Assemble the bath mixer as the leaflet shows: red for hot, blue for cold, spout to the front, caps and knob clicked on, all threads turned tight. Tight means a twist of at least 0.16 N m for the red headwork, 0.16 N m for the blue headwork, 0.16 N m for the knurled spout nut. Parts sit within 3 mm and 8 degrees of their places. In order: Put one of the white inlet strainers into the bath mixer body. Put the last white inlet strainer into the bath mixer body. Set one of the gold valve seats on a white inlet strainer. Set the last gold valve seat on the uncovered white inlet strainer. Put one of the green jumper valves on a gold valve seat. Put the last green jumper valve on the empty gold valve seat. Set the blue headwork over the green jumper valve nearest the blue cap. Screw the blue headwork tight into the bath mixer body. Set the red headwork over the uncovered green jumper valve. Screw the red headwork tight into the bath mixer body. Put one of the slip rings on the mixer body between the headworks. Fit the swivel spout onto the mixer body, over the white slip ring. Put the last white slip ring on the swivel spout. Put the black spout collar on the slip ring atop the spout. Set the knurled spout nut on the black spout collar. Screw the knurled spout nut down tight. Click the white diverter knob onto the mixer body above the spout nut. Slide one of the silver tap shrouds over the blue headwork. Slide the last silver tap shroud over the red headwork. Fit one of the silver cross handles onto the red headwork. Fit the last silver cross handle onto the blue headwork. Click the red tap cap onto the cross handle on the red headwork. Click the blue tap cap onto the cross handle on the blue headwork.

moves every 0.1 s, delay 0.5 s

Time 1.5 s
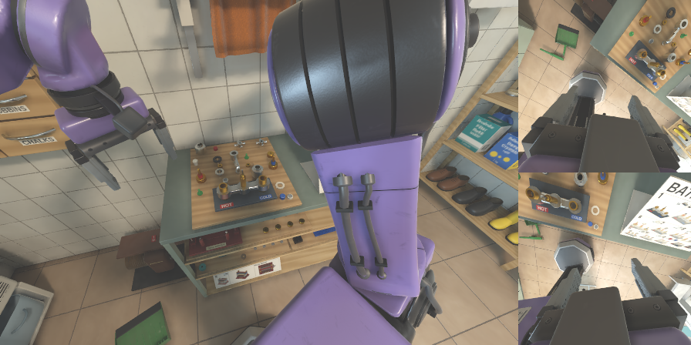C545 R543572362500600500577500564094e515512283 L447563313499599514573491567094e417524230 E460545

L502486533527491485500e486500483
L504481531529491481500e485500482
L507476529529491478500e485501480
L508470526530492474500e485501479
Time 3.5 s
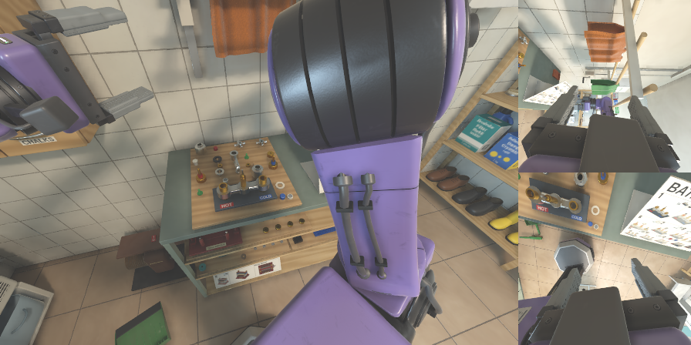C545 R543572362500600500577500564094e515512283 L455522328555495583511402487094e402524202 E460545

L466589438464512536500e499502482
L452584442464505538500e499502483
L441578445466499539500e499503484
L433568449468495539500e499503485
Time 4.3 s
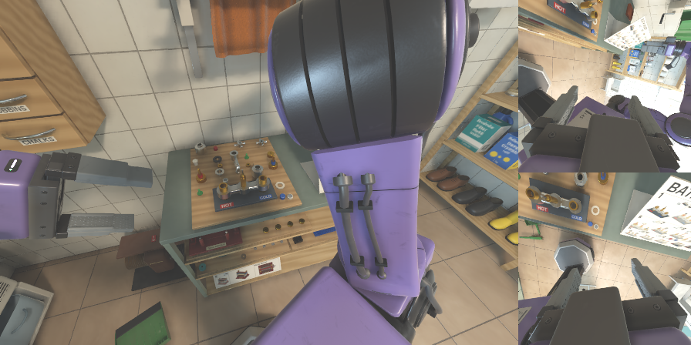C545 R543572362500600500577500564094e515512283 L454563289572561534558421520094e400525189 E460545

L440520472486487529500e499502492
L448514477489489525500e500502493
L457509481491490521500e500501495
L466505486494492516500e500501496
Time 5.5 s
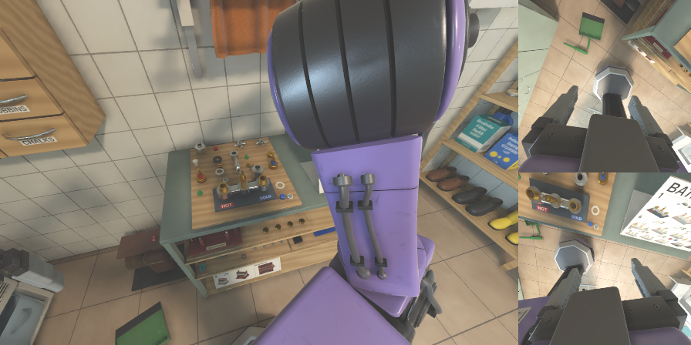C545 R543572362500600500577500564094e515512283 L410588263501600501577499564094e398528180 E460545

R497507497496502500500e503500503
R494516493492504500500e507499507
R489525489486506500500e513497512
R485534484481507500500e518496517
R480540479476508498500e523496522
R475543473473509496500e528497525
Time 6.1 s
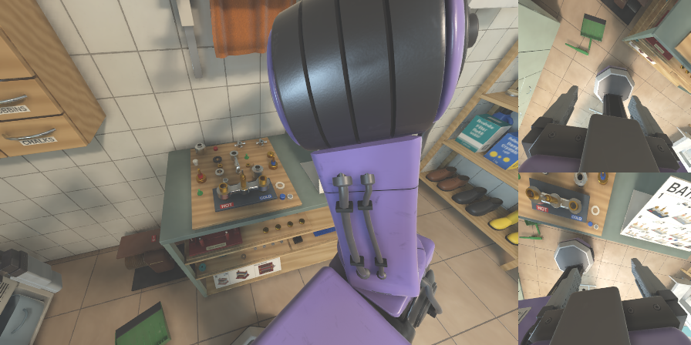C545 R543572362500600500577500564094e515512283 L410588263500600500577500564094e398528180 E460545

R470542467471508493500e533498528
R467539462470507490500e537499531
R464532459472504487500e541501533
R463525459475502484500e545504534
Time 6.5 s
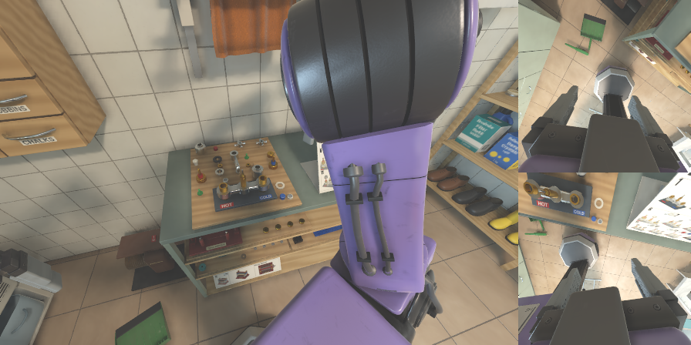C545 R541578359500599489580507560094e518511286 L410588263500600500577500564094e398528180 E460545

R463516461481498482500e548508534
R463509465489495481500e549512533
R462504470498491483500e548514531
R460503474507489487500e544517530
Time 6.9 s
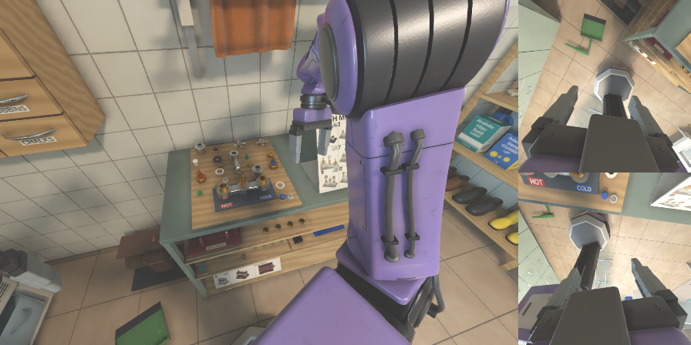C545 R533591350503592461585518549094e526510293 L410588263500600500577500564094e398528180 E460545

R457503478514487494500e540518527
R454501481520488500500e536519525
R452496485524489507500e534520522
R452490487526492512500e532520520
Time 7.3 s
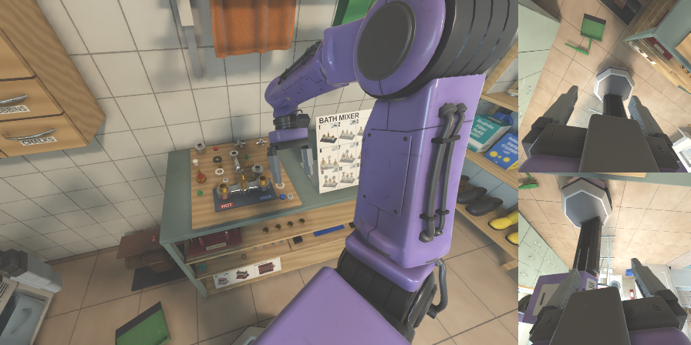C545 R522598338519579441588513545094e539512303 L410588263500600500577500564094e398528180 E460545

R453484490526494516500e530520517
R455480491525497519500e527519515
R458478492522498520500e523518512
R461479492519498521500e519516510
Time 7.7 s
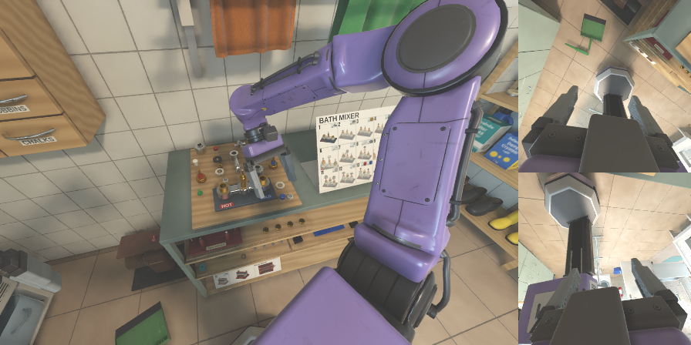C545 R510599331534581452582499557094e551517312 L410588263500600500577499564094e398528180 E460545

R466481493515497520500e515513508
R472484494512497517500e512510506
R480488495508497513500e508507504
Re505505503
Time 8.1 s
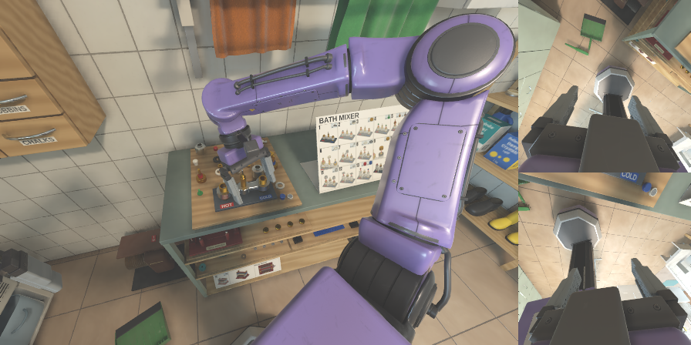C545 R496595327526594478578493562094e560523317 L410588263500600500577500564094e398528180 E460545

hold
hold
hold
hold
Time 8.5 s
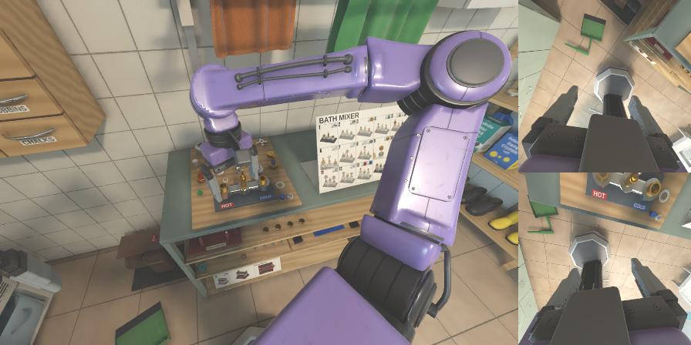C545 R486590325509599494578497563094e565527320 L410588263500600500577499564094e398528180 E460545

R500497500 L500497500
R500490500e500491500 L500490500e500490501
R500482500e500482500 L500482500e500482501
R500477500e500476500 L500477500e500476501
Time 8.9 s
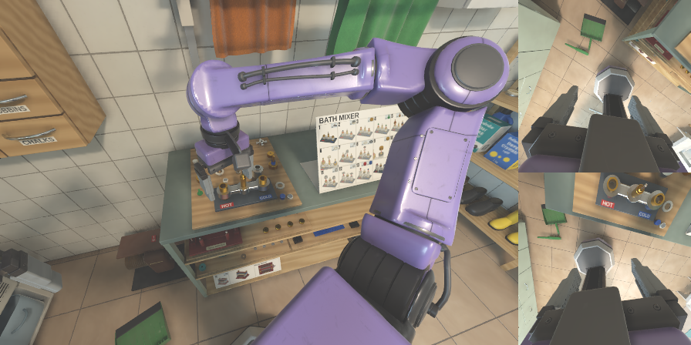C545 R482588324500600500576500564094e566528320 L410588263500600500577500564094e398528180 E460545

R500479500e500477500 L500479500e500477501
R500486500e500485500 Le500485501
Re500492500 L500493500
hold
hold
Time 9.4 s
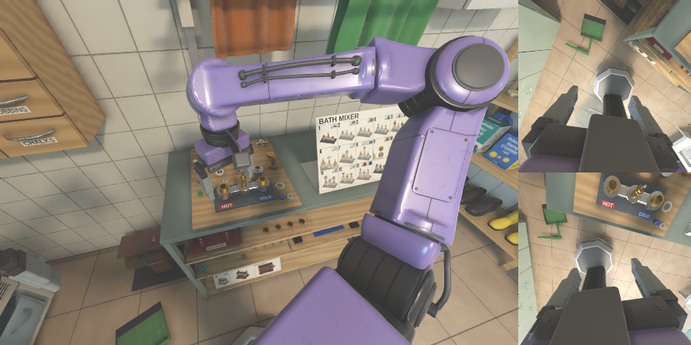C545 R482587324500600500576500565094e566528320 L410587263500600500577500564094e399528180 E460545

hold
E503501
E521507
E551516
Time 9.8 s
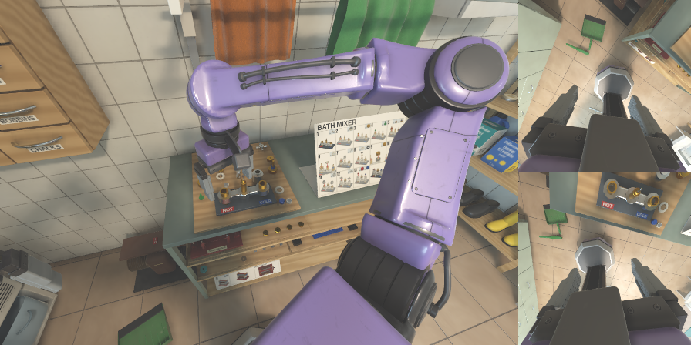C545 R482588324500600500576500564094e566528321 L409588263500600500577500564094e398528180 E460545

E587527
E613536
E623539
E612536
E583526
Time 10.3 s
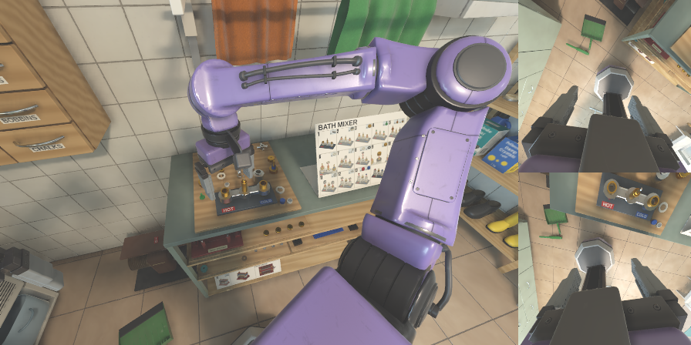C545 R484588325500600500577500563094e567528320 L410588265500600500578500563094e398528182 E461545

hold
hold
hold
hold
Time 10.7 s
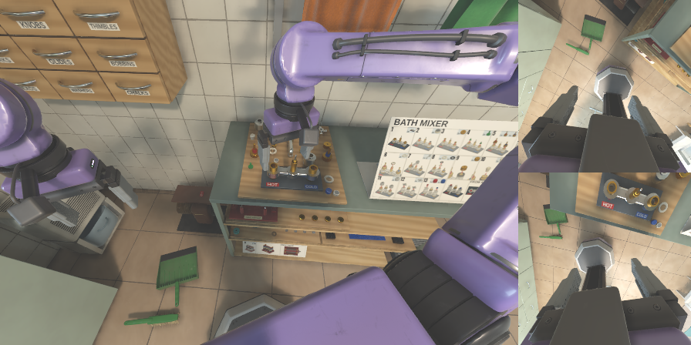C552 R521585325500600500596500530094e597525289 L430585298500600500596500529094e388525225 E483552

hold
hold
hold
B500500498
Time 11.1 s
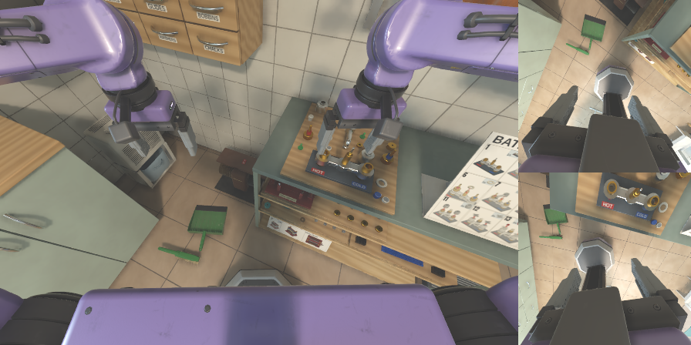C557 R547583317500600500600500502094e609523261 L452583316500600500600500501094e391524258 E500557

B500500492
B500500482
B501500471
B501500461
R502500500 B501500452
L501500500 B501500443
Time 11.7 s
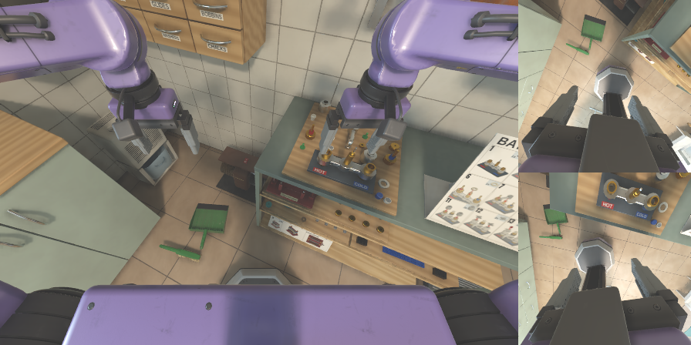C557 R547583317500600500600500501094e610523260 L453583316500600500600500501094e391524259 E500557

R501500499500501500500 B501500435
R501500499 L502500500 B502500429
B502500423
B502500419
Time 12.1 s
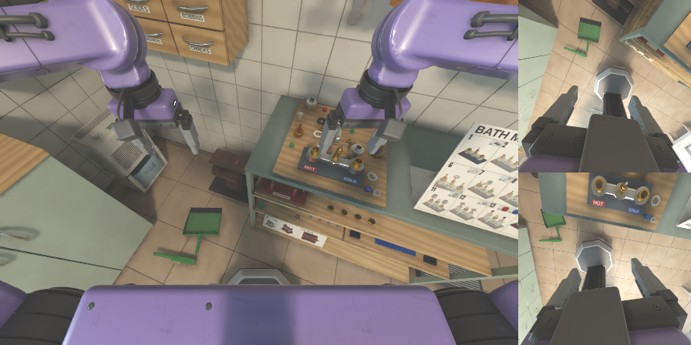C557 R548583317500600500600500501094e609523262 L453583316501600500600499501094e390524257 E500557

B501500415
B502500413
B502500411
B502500410
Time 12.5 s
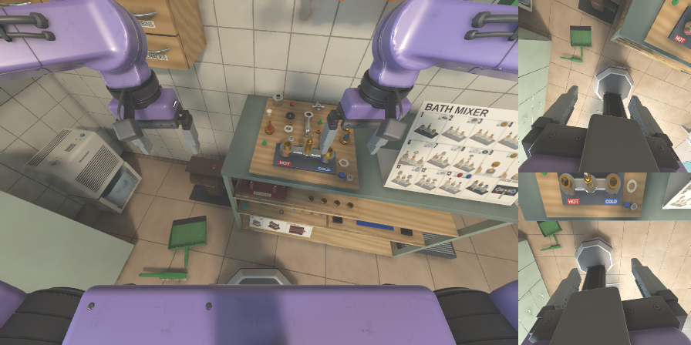C557 R548583317500600500600500500094e609523263 L453583316500600500600500501094e390524256 E500557

R500500500 B502500411
B502500414
B502500418
B501500423
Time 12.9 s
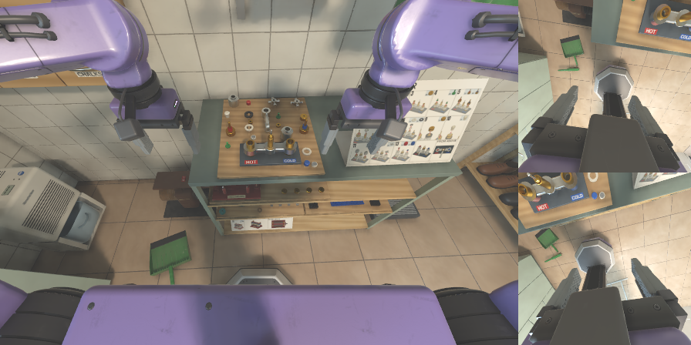C557 R548583317500600500600500500094e608523263 L453583316500600500600500501094e390523256 E500557

B501500429
B501500435
B502500443
L499500500 B501500451
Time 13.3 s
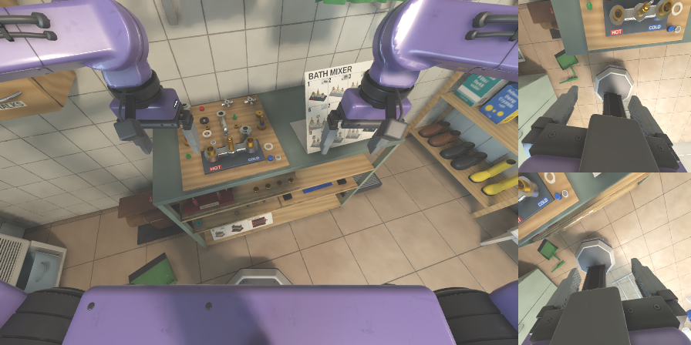C557 R548583316500600500600500500094e608523263 L453584316500600500600500501094e390523256 E500557

B501500461
R499500500 B501500470
L499499499 B501500480
hold
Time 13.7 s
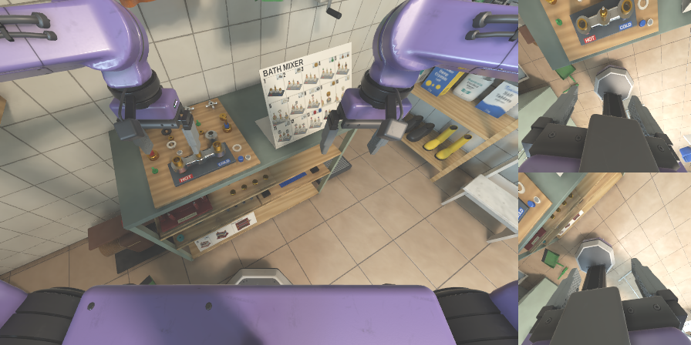C557 R548583316500600500600500500094e609523262 L453583316500600500600500501094e390523257 E500557

R498500501500499500500 L498500499 B503500503
B509500516
B518500531
B526501545
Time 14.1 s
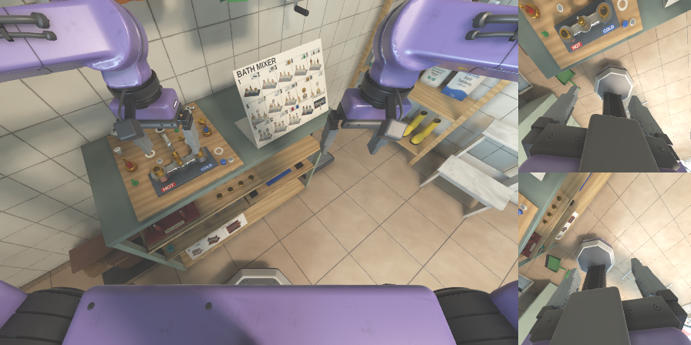C557 R548583317500600500600500500094e609523261 L453583316500600500600500501094e391524258 E500557

B533502557
R498501503 L498501502 B539502567
B544503573
B547503579
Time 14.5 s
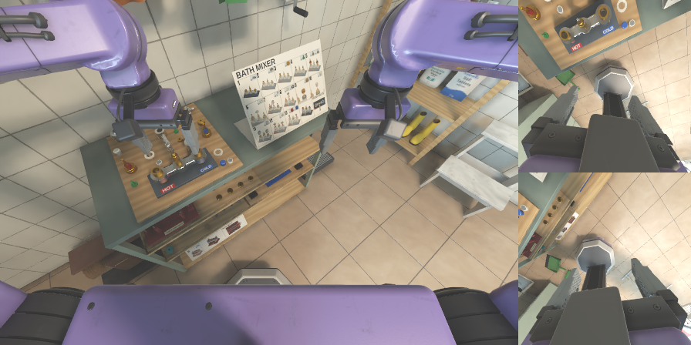C557 R547583317500600500600500501094e610523259 L452583316500600500600500501094e391524260 E500557

B548504582
B548504581
B546503579
R499499499 B543503572
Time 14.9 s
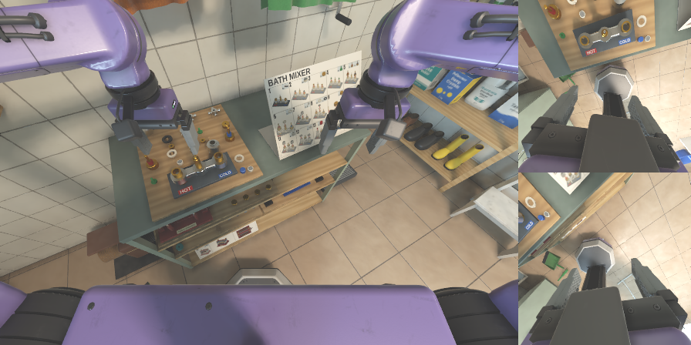C557 R547583317500600500600500501094e610523256 L452583316500600500600500501094e392524259 E500557

B538503565
B533502556
B526501541
R501499498 L501499499 B518501528
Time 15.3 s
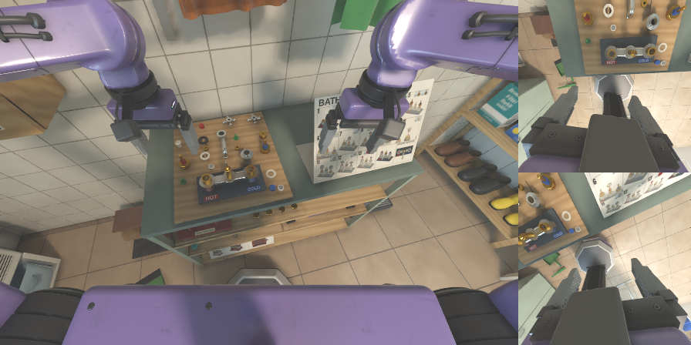C557 R547583317500600500600500501094e610523255 L452583316500600500600500501094e392524259 E500557

B509501516
R503499497 L502499498
hold
hold
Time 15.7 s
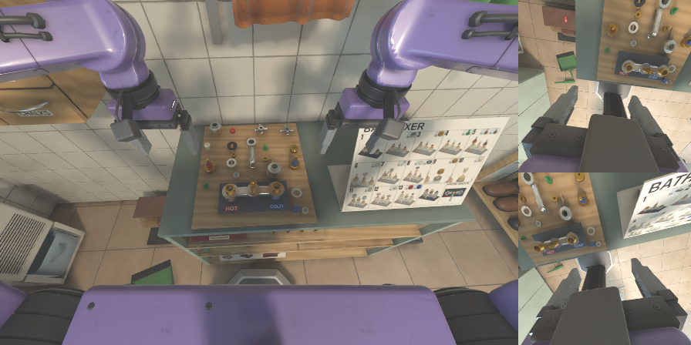C557 R547583317500600500600500501094e610523257 L452584316501600500600499501094e391524258 E500557

R500500500
hold
L500500501
hold
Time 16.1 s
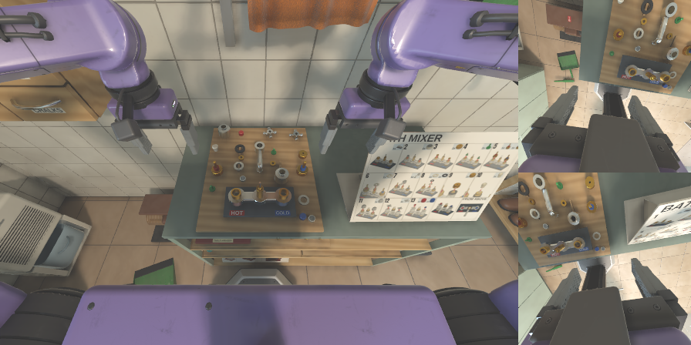C557 R547583317500600500600500501094e609523260 L452583316501600500600499501094e391524258 E500557

hold
hold
hold
L505510504500500500460e501504510 B500500500
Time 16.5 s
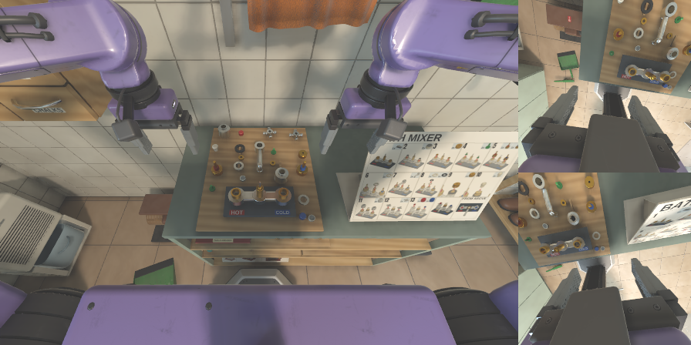C557 R548583317500600500600500501094e610523260 L452584316500600500600500501094e391524258 E500557

L512520508500500500460e503508521
L521536515500500500460e510510533
L529548521500500500476e518509541
L533558526e528506544
L536562527
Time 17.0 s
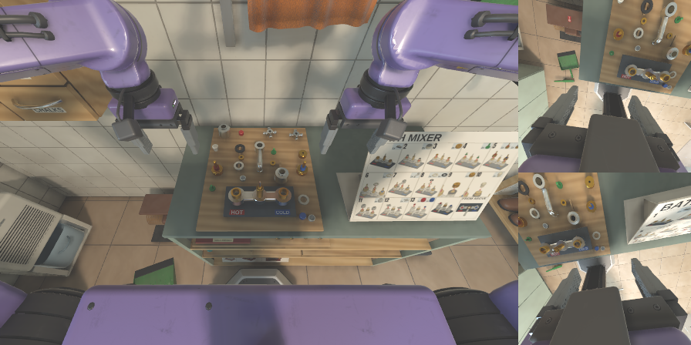C557 R547583317500600500600500501094e609523260 L452583316500600500600500501094e391524259 E500557

L537565527
L538565527
L538565527e541521548
L538565528e541527547
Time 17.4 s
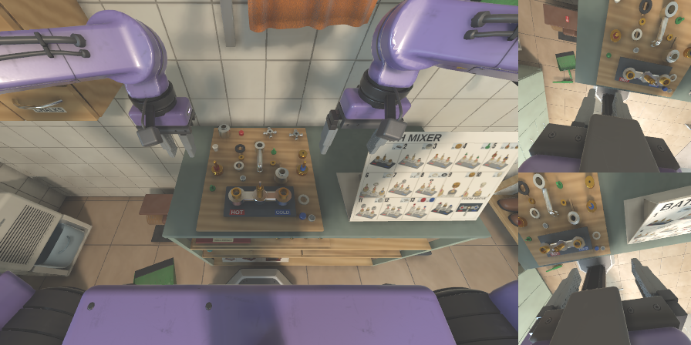C557 R547583317500600500600500501094e610523260 L457591319500600500600500501032e393526266 E500557

L537566527e542532544
L536566526e542535540
L531565522e538536534
L524560517e531536528
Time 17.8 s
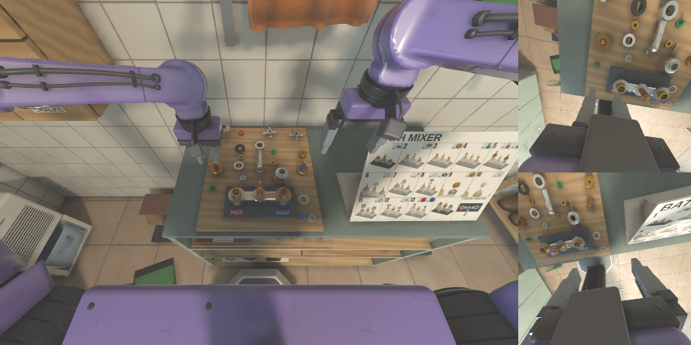C557 R547583317500600500600500501094e609523260 L467610328499600499600501501032e404528280 E500557

L515548511
L508535506
L503520502
L501510501
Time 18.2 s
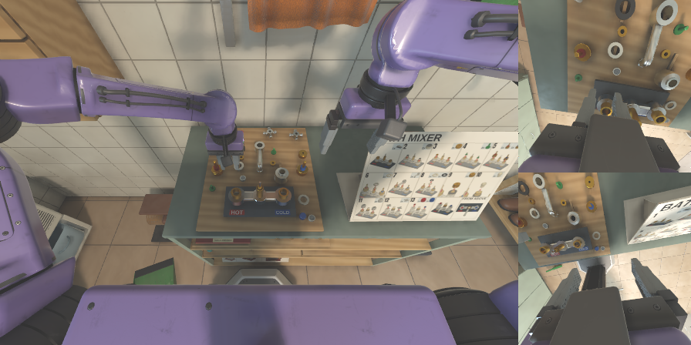C557 R547583317500600500600500501094e609523260 L478629336499600499600501501032e417536294 E500557

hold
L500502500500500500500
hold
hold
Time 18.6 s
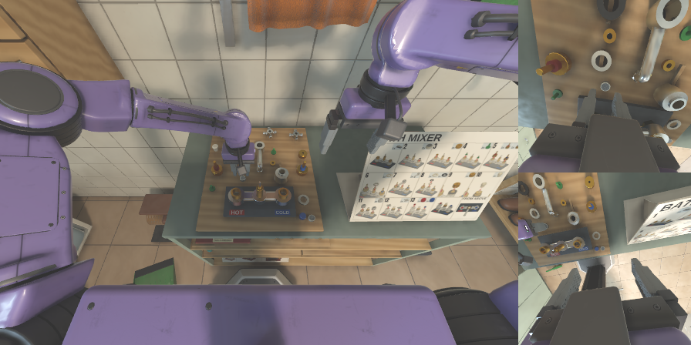C557 R547583317500600500600500501094e609523260 L484645340500600499600500500032e425545301 E500557

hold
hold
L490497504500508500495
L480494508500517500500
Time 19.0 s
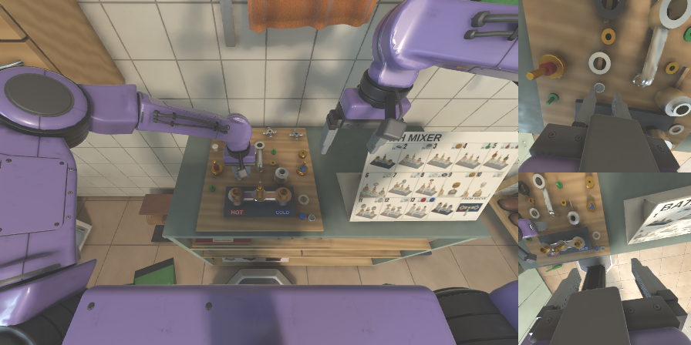C557 R547583317500600500600500501094e609523260 L485648340500600500600500501032e426547302 E500557

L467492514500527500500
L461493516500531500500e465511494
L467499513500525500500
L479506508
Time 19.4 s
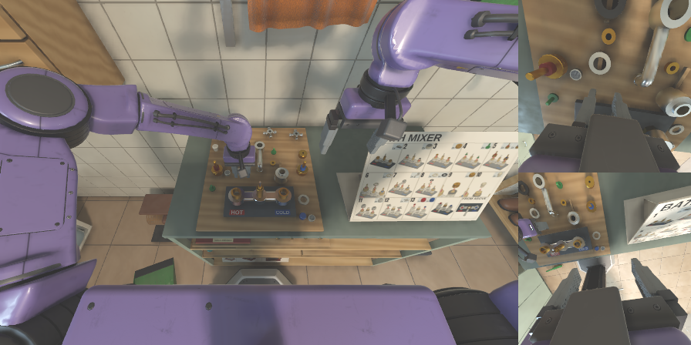C557 R547583317500600500600500501094e609523260 L485648340500600500600500501032e426547302 E500557

L490507504
hold
hold
hold
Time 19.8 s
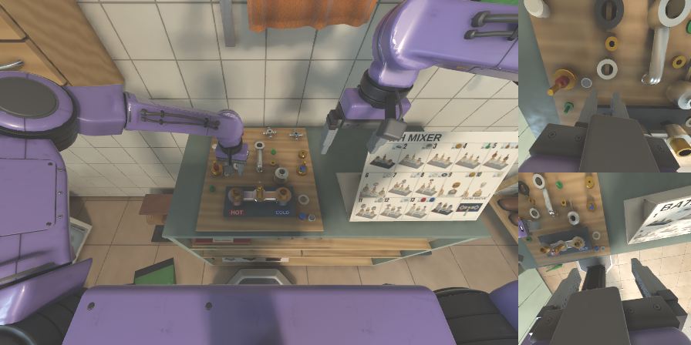C557 R547583317500600500600500501094e609523260 L477646343500600500598500480027e419548301 E500557

hold
hold
hold
L500494500500487500505
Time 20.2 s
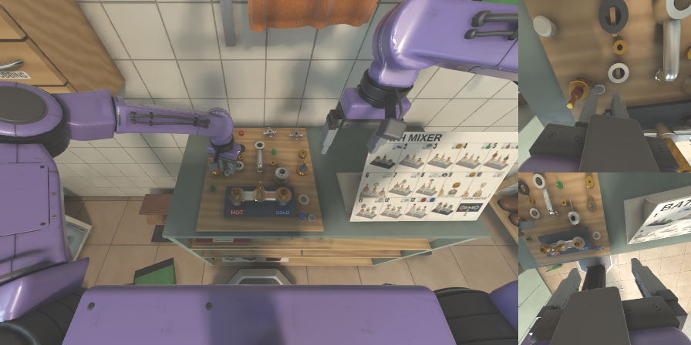C557 R547583317500600500600500501094e609523260 L472647345500600500594500467027e415551300 E500557

L500487500500474500500
L500480500500461500500e506479494
L500477500500454500500e507476492
L499476500500451500500e507475491
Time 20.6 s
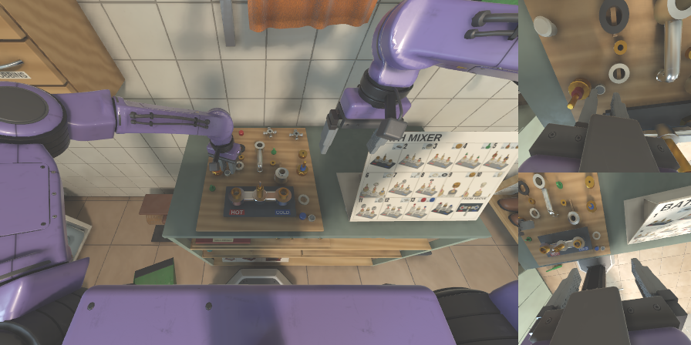C557 R547583317500600500600500501094e610523260 L472647345500600500594500467027e415551301 E500557

L499475500500451500500e509474490
L498477501500451500500e509475490
L497481501500451500500e510477491
L495493501499450500500e512482494
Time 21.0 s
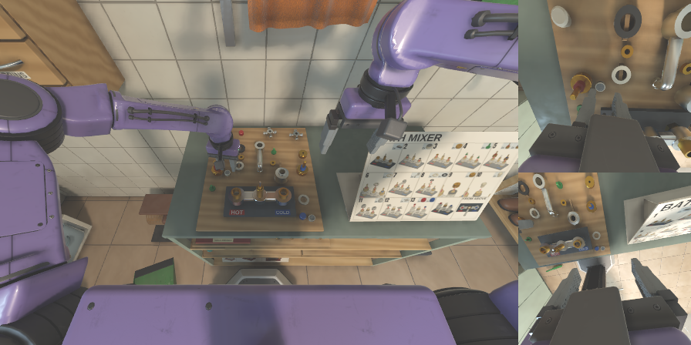C557 R547583317500600500600500501094e609523260 L472644345500600500600500491032e416547300 E500557

L494506501499450500500e515488498
L495516502500450500500e518493501
L496522502500451500500e520497503
L497524502500452500500e521499504
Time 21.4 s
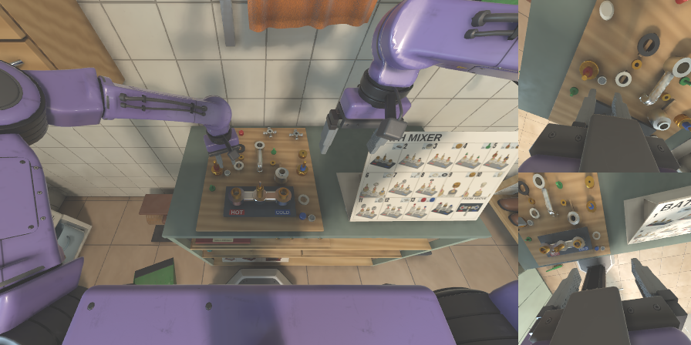C557 R547583317500600500600500501094e609523260 L472637346500600500591500540032e418540297 E500557

L498524501500456500500e521501504
L498522500500468500500e516503505
L499519500e511505505
L499513500e506505504
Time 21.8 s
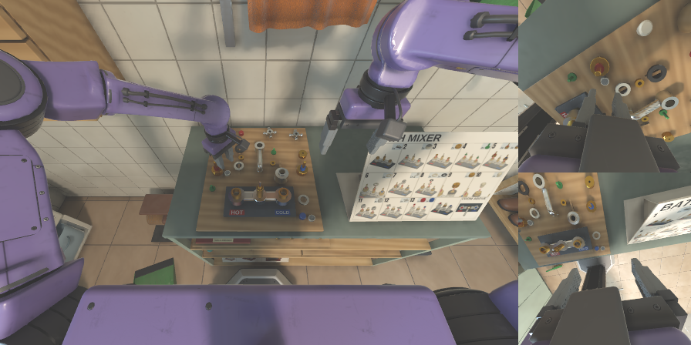C557 R547583317500600500600500501094e610523260 L470638346500600500560500580032e422536296 E500557

Le503503502
hold
hold
hold
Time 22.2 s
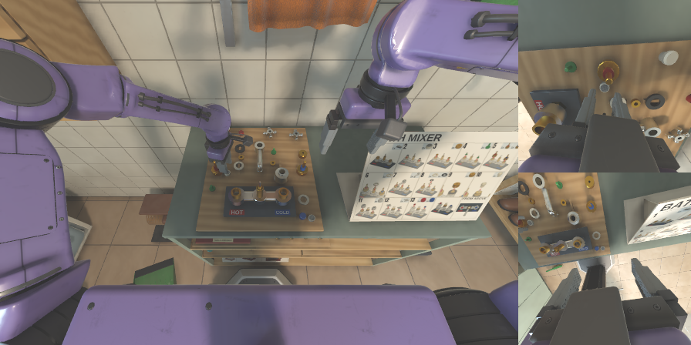C557 R547583317500600500600500501094e609523260 L470645346500600500521500598032e428536297 E500557

hold
hold
L500509500
L501517500
L501522499
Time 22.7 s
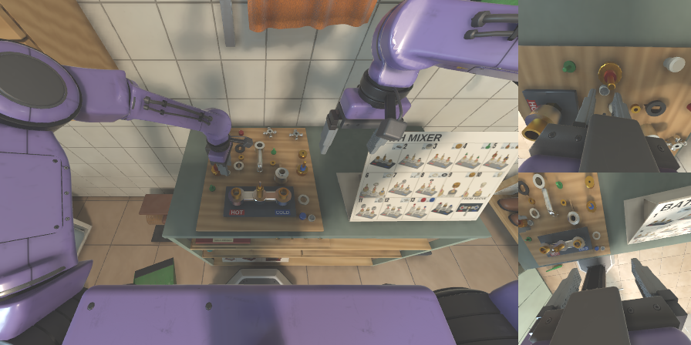C557 R547583317500600500600500501094e609523260 L469648346500600500517500599032e430537298 E500557

L500520500
L500514500
hold
hold
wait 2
